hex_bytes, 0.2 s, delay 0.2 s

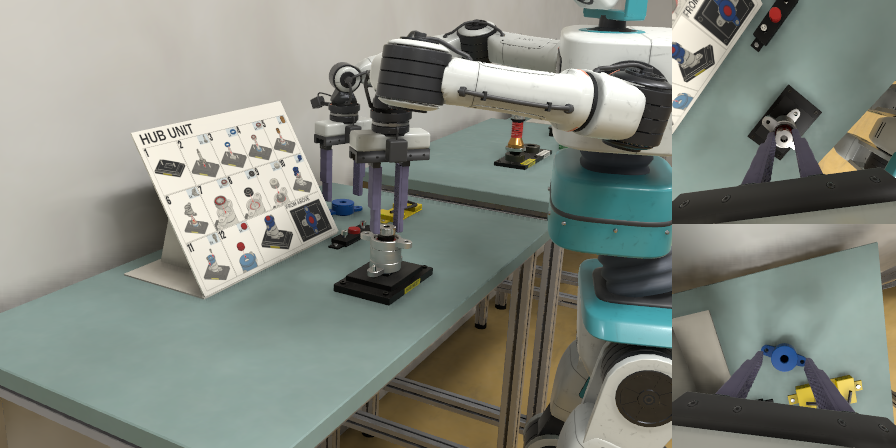R 23 482 1702, 0 100 0, 80 0 59, 76. L 95 423 1291, 0 100 0, 96 0 27, 31. Base. Camera 531, 1 31 95, 100 -2 0

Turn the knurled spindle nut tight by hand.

80080080080080080068E8008008008007FE2B0AD0800800800
